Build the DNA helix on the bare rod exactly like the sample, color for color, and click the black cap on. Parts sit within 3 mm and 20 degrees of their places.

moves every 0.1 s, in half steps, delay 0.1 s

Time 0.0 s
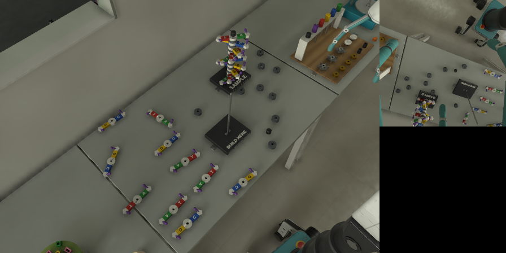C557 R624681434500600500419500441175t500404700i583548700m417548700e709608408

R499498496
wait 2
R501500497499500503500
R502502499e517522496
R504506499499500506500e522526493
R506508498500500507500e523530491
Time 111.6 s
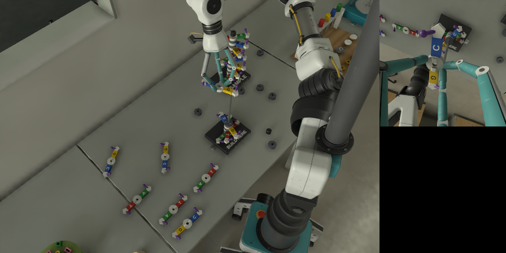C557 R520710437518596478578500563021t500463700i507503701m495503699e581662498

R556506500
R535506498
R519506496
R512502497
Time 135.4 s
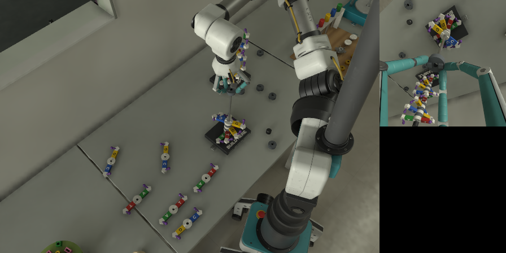C557 R520713433506597521405500530021t500464700i506504700m494503699e568643489

R502518496
R501526497e503510505
R501536497
R499552496504500499500
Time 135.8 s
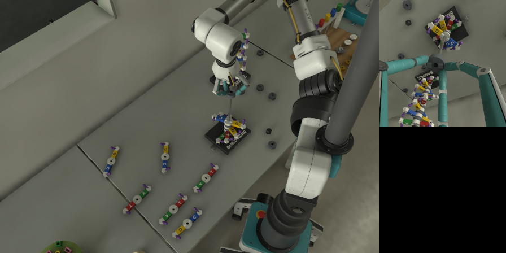C557 R521717433506598521405500530021t500464700i506504700m494503699e567644489

R501570494507500500500
R500592493511500498500e457520498
R500608493512500497500e442528494
R500618493e443534495
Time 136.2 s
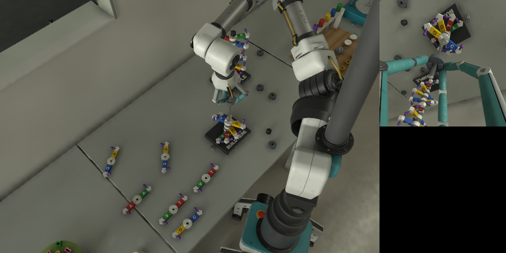C557 R520729433507597525405500530021t500464700i506504700m494503699e563646489

R501618494e451546500
R502608496e466544504
R502592496e472546505
R502572496e483536507
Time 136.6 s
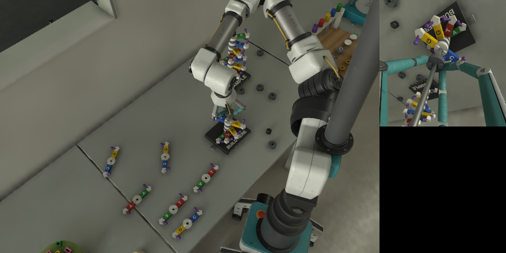C557 R520748433509596528405500530021t500464700i506504700m494503699e553652488

R502554496
R502536496
R501522497
R501512497
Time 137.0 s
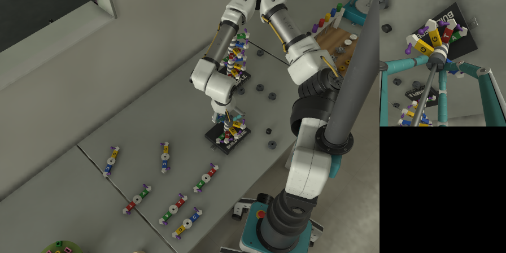C557 R520757433508596528405500530021t500464700i506504700m494503699e549657488

hold
hold
hold
Rt500486500i500499500m502500501
Rt500482500i501498500m503500501
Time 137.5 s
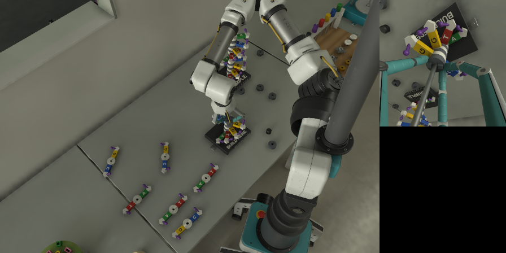C557 R520758433508596528404500530021t500463700i505504699m493503699e549658488

Rt500481500m504500501
R502498496t500498500m504499500
Rt500507500m504498499
Rt500509500i499498500m503498497
